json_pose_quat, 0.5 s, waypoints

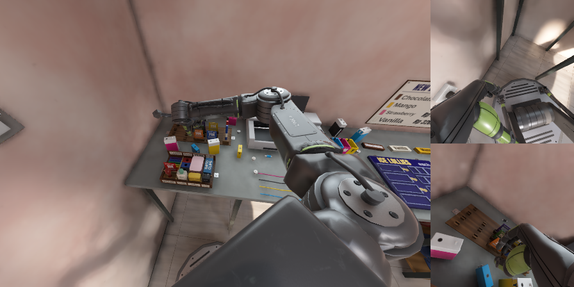R 589 -222 929, 3 -1 -100, 78 -63 3, 13, tips 15 33 124, 24 61 125, 6 61 125, -10 40 66, -21 39 59. L 110 187 631, -40 -54 -74, -85 -8 52, 96, tips 15 12 123, 21 -106 124, 4 -106 125, -13 -107 122, -28 -104 102. Base. Head -33 48. Camera 87 -43 1415, 56 -36 -74, -54 -84 0
{"right": {"position": [0.589, -0.222, 0.929], "rotation": [0.013, 0.903, 0.430, 0.011], "gripper": 0.013, "thumb": [0.015, 0.033, 0.124], "index": [0.024, 0.061, 0.125], "middle": [0.006, 0.061, 0.125], "ring": [-0.010, 0.040, 0.066], "little": [-0.021, 0.039, 0.059]}, "left": {"position": [0.110, 0.187, 0.631], "rotation": [0.362, 0.735, -0.574, 0.010], "gripper": 0.096, "thumb": [0.015, 0.012, 0.123], "index": [0.021, -0.106, 0.124], "middle": [0.004, -0.106, 0.125], "ring": [-0.013, -0.107, 0.122], "little": [-0.028, -0.104, 0.102]}, "base": [0.000, 0.000, 0.000], "head": [-0.572, 0.834]}

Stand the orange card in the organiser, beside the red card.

{"right": {"position": [0.622, -0.277, 0.904], "rotation": [0.014, 0.899, 0.437, 0.015], "gripper": 0.011, "thumb": [0.015, 0.035, 0.124], "index": [0.024, 0.059, 0.125], "middle": [0.006, 0.058, 0.125]}, "left": {"position": [0.109, 0.187, 0.631], "rotation": [0.362, 0.735, -0.574, 0.013]}, "base": [0.000, 0.000, 0.001], "head": [-0.565, 0.834]}
